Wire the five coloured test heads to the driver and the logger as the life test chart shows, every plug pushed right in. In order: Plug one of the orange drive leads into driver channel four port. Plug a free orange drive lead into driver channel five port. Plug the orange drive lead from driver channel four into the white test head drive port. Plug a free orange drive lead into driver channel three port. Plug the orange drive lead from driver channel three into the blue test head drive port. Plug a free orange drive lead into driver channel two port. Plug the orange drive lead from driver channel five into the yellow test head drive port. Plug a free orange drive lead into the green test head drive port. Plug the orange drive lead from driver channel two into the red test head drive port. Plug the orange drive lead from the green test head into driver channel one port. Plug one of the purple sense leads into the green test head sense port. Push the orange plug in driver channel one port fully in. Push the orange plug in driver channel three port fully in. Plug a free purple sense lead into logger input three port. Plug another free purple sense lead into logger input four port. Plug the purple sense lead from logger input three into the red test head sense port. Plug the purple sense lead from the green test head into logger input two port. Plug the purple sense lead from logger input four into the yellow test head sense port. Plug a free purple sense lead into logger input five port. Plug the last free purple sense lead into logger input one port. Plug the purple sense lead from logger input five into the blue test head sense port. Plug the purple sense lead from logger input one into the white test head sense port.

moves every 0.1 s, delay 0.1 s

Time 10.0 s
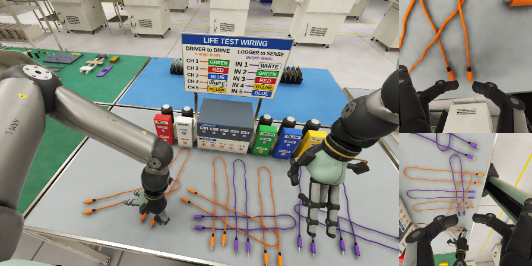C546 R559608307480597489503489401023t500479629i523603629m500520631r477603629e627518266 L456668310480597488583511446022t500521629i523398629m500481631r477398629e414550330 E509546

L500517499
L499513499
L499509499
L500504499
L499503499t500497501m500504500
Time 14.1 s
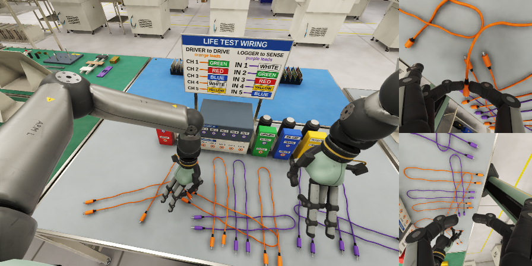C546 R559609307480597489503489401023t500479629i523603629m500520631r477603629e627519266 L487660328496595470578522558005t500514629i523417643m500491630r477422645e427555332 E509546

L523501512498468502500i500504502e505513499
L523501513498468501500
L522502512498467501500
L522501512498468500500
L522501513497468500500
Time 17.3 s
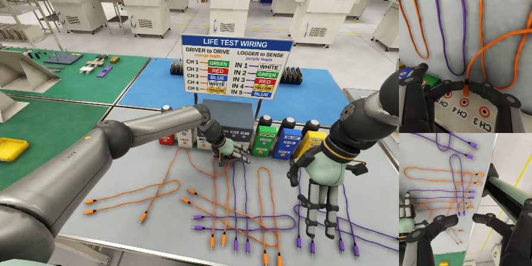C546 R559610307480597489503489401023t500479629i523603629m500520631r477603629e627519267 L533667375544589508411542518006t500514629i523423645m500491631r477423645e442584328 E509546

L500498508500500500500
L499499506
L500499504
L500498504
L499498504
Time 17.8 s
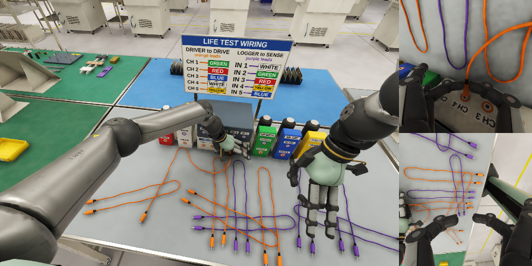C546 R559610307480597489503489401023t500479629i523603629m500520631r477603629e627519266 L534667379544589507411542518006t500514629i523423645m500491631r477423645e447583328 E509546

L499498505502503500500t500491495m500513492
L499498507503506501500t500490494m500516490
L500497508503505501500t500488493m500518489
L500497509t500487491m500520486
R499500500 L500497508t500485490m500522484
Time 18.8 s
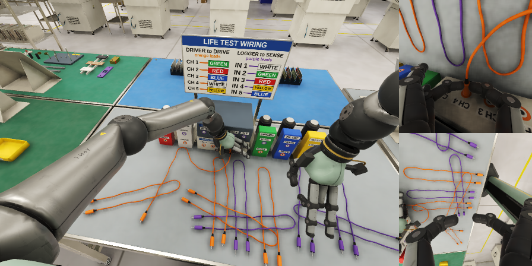C546 R559610308480597489503489401023t500479629i523603629m500520631r477603629e627519268 L534667383543590507412541525006t500514629i523423645m500491630r477423645e452581329 E509546

L499498499
L499498497
hold
hold
hold
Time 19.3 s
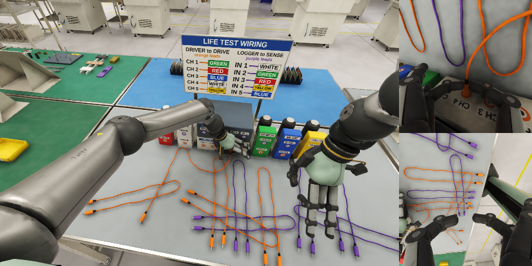C546 R559610307480597489503489401023t500479629i523603629m500520631r477603629e627519266 L534667381543590507412541524005t500514629i523423645m500491630r477423645e449581328 E509546

hold
E493505
E476516
E459526
E457527
E471519
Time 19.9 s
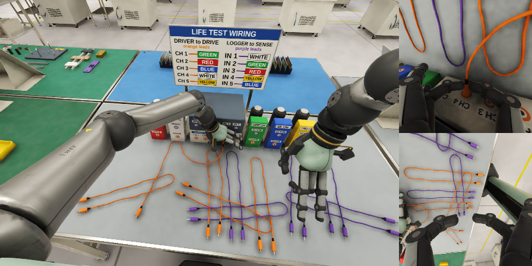C549 R552609312481597487511489401023t500479629i523603629m500520631r477603629e624518277 L522666384543590511410541517005t500514629i523423645m500491630r477423645e442580324 E504549

hold
hold
hold
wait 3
Lt500490494m500516491
Lt500498499m500503499
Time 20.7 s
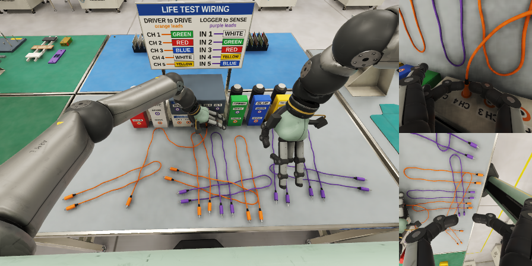C553 R544608318482597485521489403023t500479629i523603629m500520631r477603629e619517291 L507665387541590515409541508005t500514629i523423645m500491630r477423645e433579319 E498553

Lt500501500m500500501
Lm500499500
Lt500501499
Lm500499499
Lt500504499i500498499m500496499r500498499
Lt500508501i500488494m500490499r500489494
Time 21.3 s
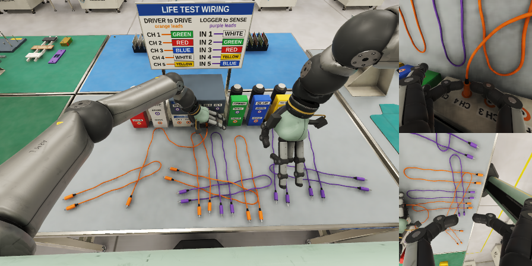C553 R544608319482597485521489403023t500479629i523603629m500520631r477603629e619517291 L507665387541590515409541508010t500517629i523423645m500489631r477423645e433579319 E498553

Lt500508500i500486492r500483491
Lt500503500i500486492m500494500r500485492
Lt500499500i500487491m500498500r500486491
Li500489492r500490493
R498500498 L498497497i500492493r500493494
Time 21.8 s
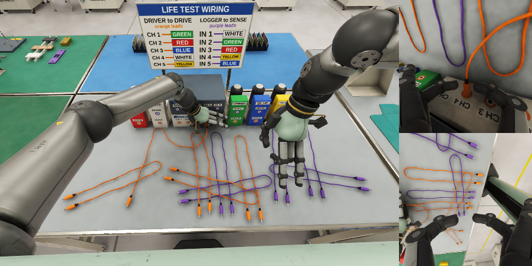C553 R544608319482597485521489403023t500479629i523603629m500520631r477603629e619517291 L507665387541590515409541508024t500522629i523404635m500480630r477403634e433579319 E498553

R496501497 L496492492i500495496
R494504497 L493487483r500497497
R491506496500498500500 L491483470
R489509494500496500500 L490482458500503500500e461499493
R487511493500494500500 L489485449500508500500e463498492
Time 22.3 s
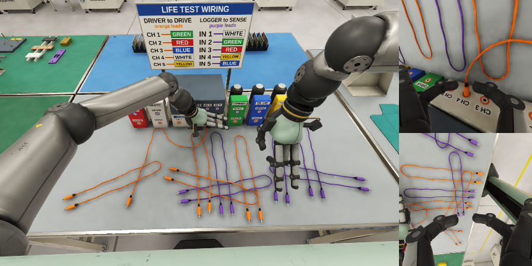C553 R541610317482597485523489403023t500479629i523603629m500520631r477603629e617517293 L504659378541590516409540509023t500521629i523398629m500480630r477400632e422580318 E498553

R486513493500491500500 L488489449499514501500
R486513493500487500500 L485494459499523502500
R485514493500485500500m500499500 L482496469500530502500
R484515493500484500500t500503499i500499501m500495498r500499501 L482498476501533502500
R484515492499484500500t500501500m500499500 L481498478501533502500
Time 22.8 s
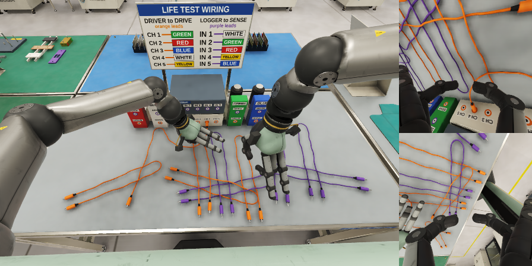C553 R534618314486597481544489411023t500479629i523603629m500519631r477603629e610518302 L496655355542591500418537544023t500521629i523398630m500480630r477400632e407577314 E498553

R484515491499484500500t500503499i500498501m500495498r500498501 L480498479501533503500
R484514491500483500500t500501500i500500499m500501501r500500499e473501519 L480498480502533503500
R485514492500483500500i500501499r500501499e471500518 L480498480502533502500
R485515492500484500500 L479499481502532501500e503481506
R484515492500484500500 L479499482502532501500e504477506
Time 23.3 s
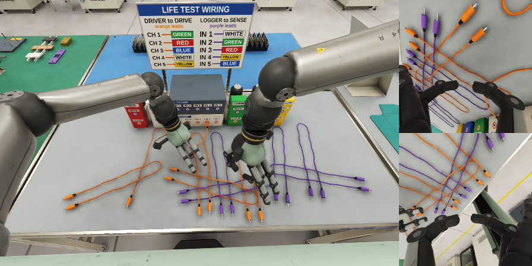C553 R526627310494597476570487429019t500481629i523603629m500517630r477603629e595519312 L485655344531593481459531586023t500521629i523398630m500480630r477400632e405570315 E498553

R484514492500483500500 L479499483502532501500e504479504
R485515492500483500500 L479499482503532500500e503484505
R485515492500484500500 L478500482503532500500e500486501
R484514492500484500500 L478499483503532500500e503481504
R484515492500483499500 L478499483502533500500e505479503
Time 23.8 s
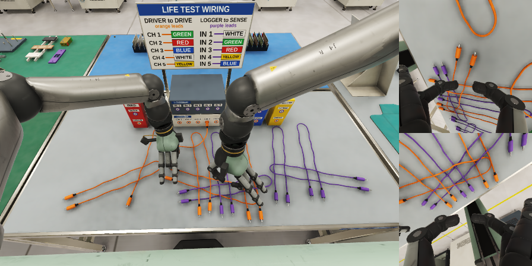C553 R517636306502597475588487455019t500481629i523603629m500518631r477603629e579522320 L473655334516595472517526595023t500521629i523398630m500480630r477400632e405559317 E498553

R485516492500483499500 L477500483502533499500e501484502
R485515493500484500500 L478500483502532498500e498486500
R485516492500484500500 L477500483502532498500e496487499
R486516492500483500500 L478500483502532498500e496490498
R486516493500483500500 L478500483502532498500
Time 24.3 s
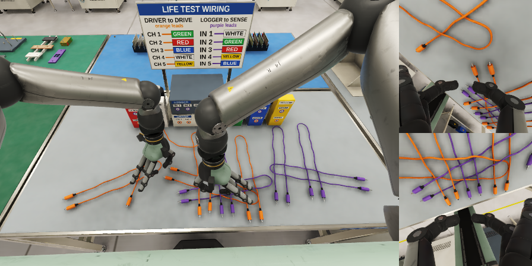C553 R509645302511597477598485486019t500481629i523603629m500518631r477603629e560527325 L460655325500596471570520568023t500521629i523398630m500480630r477400632e404549317 E498553

R486516493501484500500 L478501483502533498500
R487517493501484500500 L478501483501532498500
R488517493500484500500 L478502483500532498500
R488518493500486500500 L478502483500532497500e490498494
R489518494501490500500 L478503482500532497500e487499493
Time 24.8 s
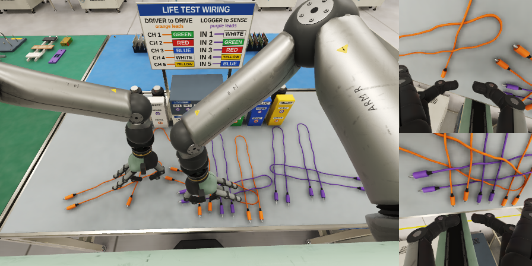C553 R502655299518597482597485517019t500481629i523603629m500518631r477603629e543533326 L448657316488597478598515514023t500521629i523398630m500480630r477400632e400545315 E498553

R492517495501494500500 L475505480499531497500e484500491
R494515496500497500500 L474508479499527498500
R497512497500499500500 L475512481500517499500
R499509499e502514503 L480513484500509500500
R500506499e505515503 L488512489e490512494
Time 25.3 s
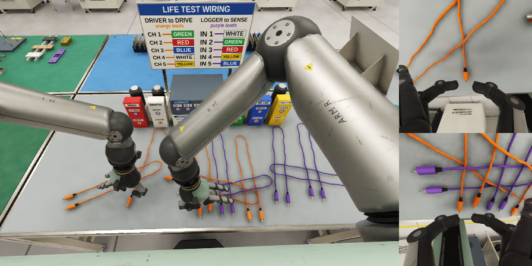C553 R498663297521597484595484525019t500481629i523603629m500518631r477603629e533540325 L434662306484597484594511468023t500521629i523398630m500480630r477400632e390546309 E498553

R501504499e504510502 L495509495e492513496
L499504498e496507498
L501500499e499502500
L501499499500500500500e502499501
Le502499501
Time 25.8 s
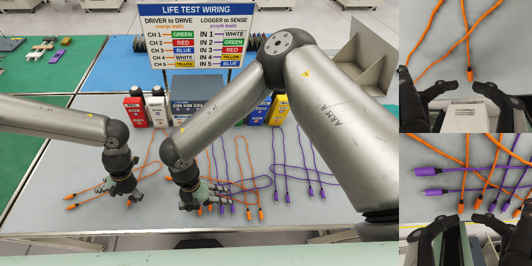C553 R498665297520597484596484525019t500481629i523603629m500518631r477603629e535545326 L432665304483597484594511467023t500521629i523398630m500480630r477400632e387550307 E498553

hold
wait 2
R502500499 L502499499
hold
L502499500
hold
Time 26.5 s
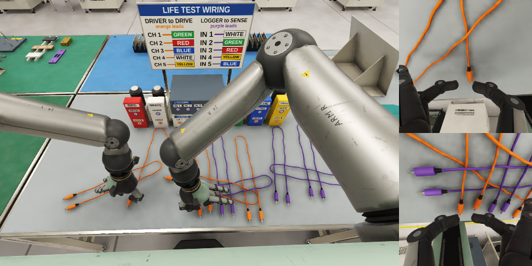C553 R498665297520597484596484525019t500481629i523603629m500518631r477603629e535545326 L432665305483597484594510467023t500521629i523398630m500480630r477400632e387550307 E498553

L501499499
hold
R500505501 L502504499500499500500
R499512503 L504511500
R499517503e501519501 L504515500500499500500e504515501
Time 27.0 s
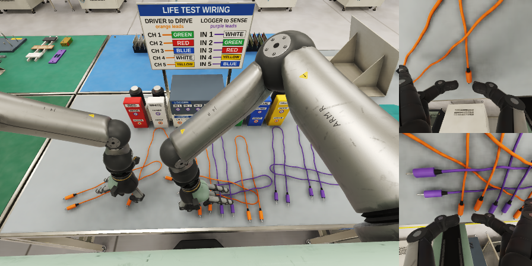C553 R498667298520597484596484525019t500481629i523603629m500518631r477603629e535545326 L432667305484597484594510468023t500521629i523398630m500480630r477400632e388551308 E498553

R500519501e505526502 L502516500e499520498
R500517499e504522501 L501513499e498518497
R501512499 L500510499
R501506499501500501500
Rt500498502 L501501499
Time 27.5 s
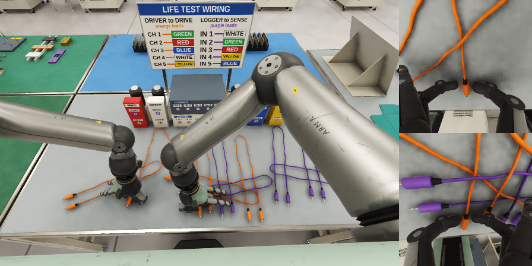C553 R497674298520597484596485525018t500482627i523603629m500518631r477603629e535555326 L433674305484597483594510468023t500521628i523398630m500480630r477400632e388558308 E498553

R503503500
Rt500498503m500499500 Lm500501500r500497497
Rt500502502m500496500 Lt500497501m500504500
Rt500503502m500495500 Lm500505500
Lt500497501m500505500
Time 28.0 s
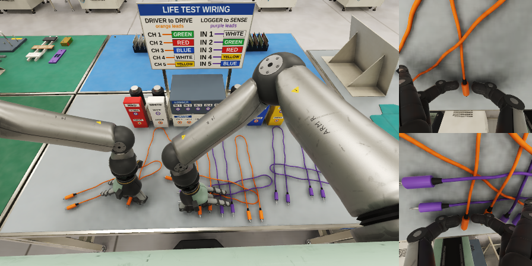C553 R497674299519597484596485525015t500483627i523603629m500516630r477603629e536555327 L433674305484597484594510468019t500519628i523398630m500482631r477400632e388559308 E498553

Rt500502502m500496500 Lt500497501m500505500r500497497
Rt500502502m500496500 Lm500505500
Rt500497502m500499500 Lt500498501m500505500
R503503499t500500501i500497503m500495497r500497503 Lt500497501m500505500
Rt500503499i500494505m500491494r500494505 Lt500501500m500502499
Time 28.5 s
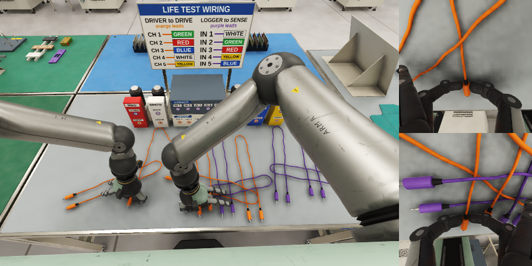C553 R497674299519597484596485525010t500485627i523603629m500513631r477603629e535555327 L433674305484597484594510468010t500516628i523398630m500488631r477401632e388559308 E498553

Rt500504499i500494505m500489494r500494505 L500501499t500498498i500502502m500506496r500499499
Ri500494505m500491495r500494505 Lt500496497i500505504m500510493r500502502
Rt500505499i500494505m500490496r500494505 Lt500494497i500508506m500511493r500505504
Ri500494505r500494505 Lt500493497i500507505r500506504
R503499499i500494505m500490495r500493505 L500497499i500506505m500510495r500506504
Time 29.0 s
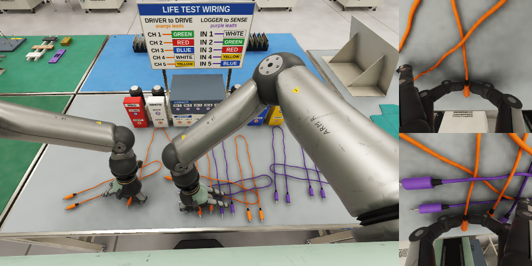C553 R497675299519597484596485525007t500486627i523596635m500511629r477595636e536555327 L433674305484597484594510468007t500515627i523404635m500491629r477405636e388559308 E498553

R502495499 L500493499i500507504r500506504
R501490499t500507498i500495504m500489495 L501488500t500495498i500507504m500507497r500507504
R501485499m500491496r500498501 L502484499t500497499i500507504m500504499r500507504
R501483498t500504499m500494498r500498501 L502482498i500507504
R501482499t500503499m500496498r500498501 L501481499i500507504r500505502
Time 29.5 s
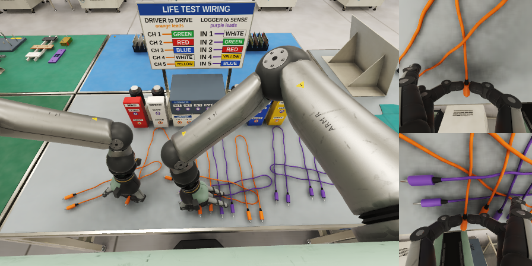C553 R497670298519597484596485525006t500486629i523589640m500510630r477588641e536552326 L433669305484597484594510468007t500515628i523414641m500490630r477415642e387556307 E498553

R501485500r500497501 L501484499r500504502
R501489499 L501489499
R501493499r500497501 L501494500
Rr500496502 L501497500
hold
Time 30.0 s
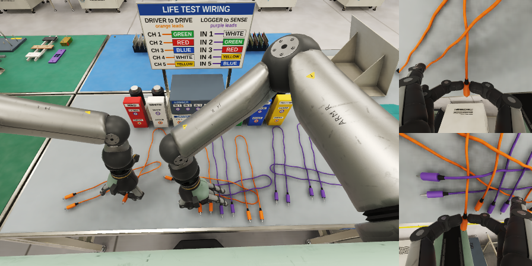C553 R497664298519597484596485525007t500485629i523589640m500510630r477584642e538547327 L433663305484597484594510468007t500515628i523419644m500490630r477419644e386552306 E498553

hold
hold
hold
R501492499t500504498i500501499m500494497 L503495504500498500500t500496498m500506497
R502483501t500506496m500490494 L505491509500495501500t500494497i500499499m500510495
R504472509t500507496i500499500m500488493r500499500 L506490514501488501500t500493496i500501500m500511494r500501500
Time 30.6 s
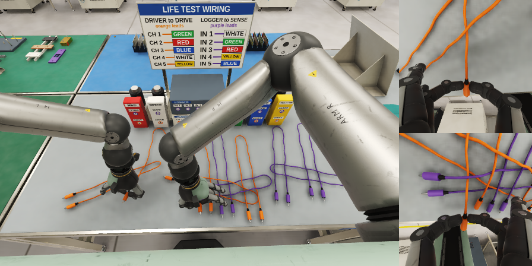C553 R498661298520597484596485525007t500485629i523589640m500510630r477581644e538546327 L434661307484597483595510470007t500515628i523420644m500490630r477419644e386551306 E498553

R507466517500502500500t500508496i500496502r500498501 L507491517501481502500t500492496m500512494r500502501
R511471527500511499500i500495503r500498501 L508493519500474503500i500502501r500502501
R514481534500520498500i500494503r500498501 L508495519500470503500t500491495m500512493
R512491531499527497500i500495503e516497500 L508497518500468503500t500489494m500515491e506499504
R510497524499531497500i500496502e521505502 L507498518500468503500t500488493m500517489r500501500e509491505
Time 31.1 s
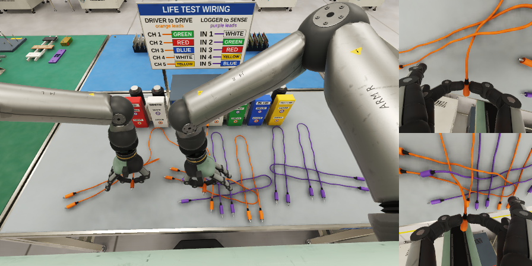C553 R502648312517596480598483504006t500486629i523583643m500510630r477579645e549536327 L437658316489597477598515514006t500515628i523421644m500491630r477421645e388550308 E498553

R508500520500533497500t500508495i500496502m500487492 L507498518500468503500t500486491m500520487e508495505
R509502518499532497500t500510494i500498501m500485491 L507499517499469503500t500485490i500501500m500522485e504505503
R509503519499532498500t500512493i500498501m500482489 L507499517499469503500t500484489m500524483e504507502
R508504520499532498500t500513492m500480487 L507500517499468503500
R508504520499533498500t500514491m500478485 L508500518498468502500
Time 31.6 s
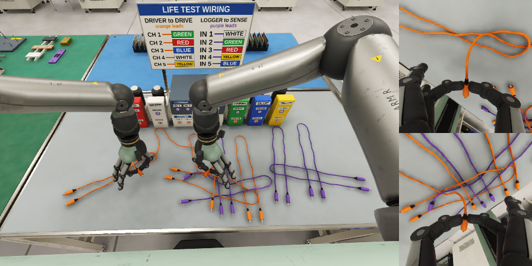C553 R506649323507595470581478446005t500486629i523579645m500510630r477578645e562541328 L441658326499596471571521567005t500514628i523423645m500491630r477422645e391550310 E498553

R508505519498533498500t500516489m500476482 L507501518498468502500
R508505519498532498500 L507501517498468502500
R508505519498532499500 L507501517498468501500
R508505519498533500500 L507501517497468500500
R508505519497532500500 L506501517497469500500
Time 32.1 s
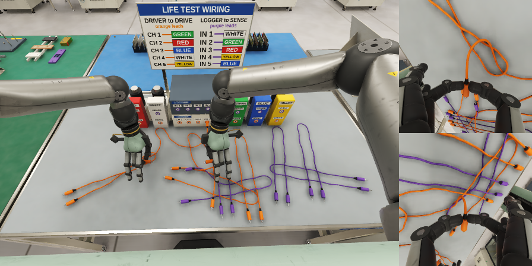C553 R510652334489594467534472410005t500487629i523579645m500509630r477578645e575549327 L445659337515594470518527595005t500514628i523423645m500491630r477422645e390556309 E498553

R508505520497533500500 L506501517497468500500
R507505518498532500500 L507501517498469500500
R507505518498532500500 L506502517498468499500e495509497
R507505519498532501500e519513493 L506502517498468499500
R506506519498533502500e520513491 L505502517498468499500
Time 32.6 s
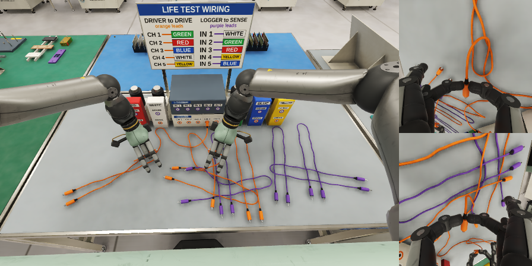C553 R513655346470592475475467409005t500487629i523579645m500509630r477578645e588557323 L448660347531593479461533586005t500514628i523423645m500491630r477422645e387561306 E498553

R506506519498533502500 L505503517498468498500
R506506519498533502500 L505503517498468497500
R505507519498532502500 L504503517498468497500
R504508518499533502500 L504504518499468497500
R503509519499532503500 L503504518499469497500
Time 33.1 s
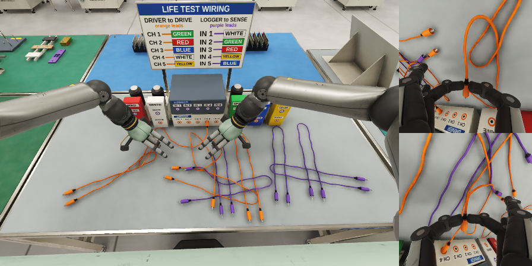C553 R515659358457590494428462443005t500487629i523579645m500509630r477578645e599565316 L451661358542591498420538546005t500514628i523423645m500491630r477422645e382568301 E498553

R503511523499531503500 L502505521499470497500
R502513528500528502500 L501507526500472498500
R501511530501517501500 L501506529501482499500
R500508529501507501500e482504510 L500504528501492499500
R500504521t500514490i500499500m500478484r500499500 L500501520t500485490i500500501m500522485r500501501
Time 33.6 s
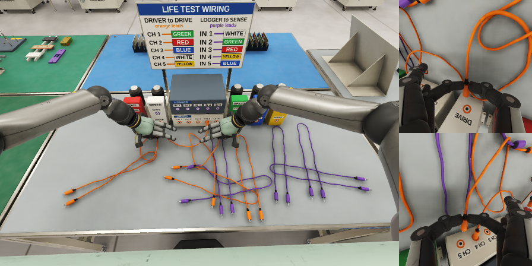C553 R516665373455588514411458481005t500487629i523579645m500509630r477578645e600574314 L451665373543589517410542506005t500514628i523423645m500491630r477422645e383575300 E498553

R500500512t500511493i500498501m500483489r500497501 L500499512t500489493i500502501m500517490r500502501
R500498504t500507496i500497501m500488493r500496501 Lt500492495i500504502m500512494r500503502
Rr500499501 L501498499i500502501m500511494r500502501
Ri500499500 Lr500500499
Rr500502500 Li500498499r500499499
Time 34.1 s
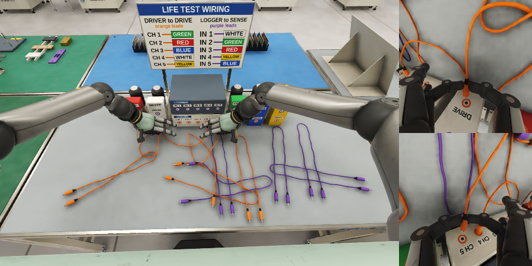C553 R516666378455588514411458481005t500486629i523576646m500509630r477576646e596573316 L451665377543589517410543506006t500514629i523425646m500490631r477425646e387575303 E498553

hold
hold
hold
hold
hold
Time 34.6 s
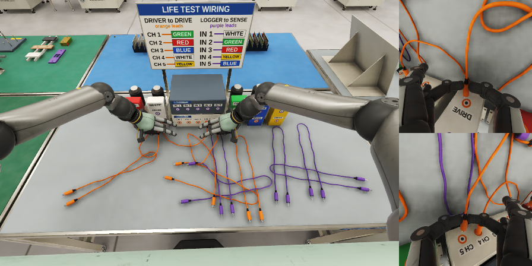C553 R516666378455588514411458481005t500486629i523576646m500509630r477577646e596573316 L451665377543589517410543506006t500514629i523423645m500490631r477424645e387575303 E498553

L499499498
hold
hold
hold
R500499503499499500500 L501500502498499500500
R500499507 L501500505497498500500
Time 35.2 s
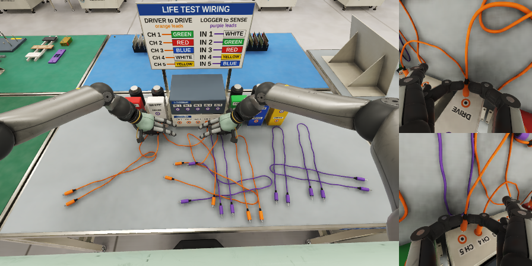C553 R516666378455588514411458481005t500486629i523576646m500509630r477577646e596573316 L451665377543589518410543506006t500514629i523423645m500490631r477424645e386575302 E498553

R500499511499499500500 L501499508497498500500
R500500511 L500499508
R500499509 L500499507499499500500
R501499507 L499499506
L500498504
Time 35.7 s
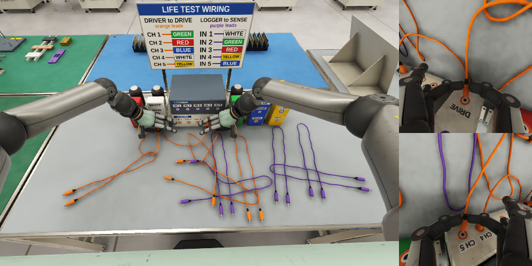C553 R516666383455588512412457480005t500486629i523576646m500509630r477577646e591573318 L451666381543589515410543501006t500514629i523423645m500490631r477424645e391575306 E498553

R500499500 L500498503
R500499501 L500498502
R500499503 L500498501
R500498504 L500498501
R500498505 L500498503501501501500
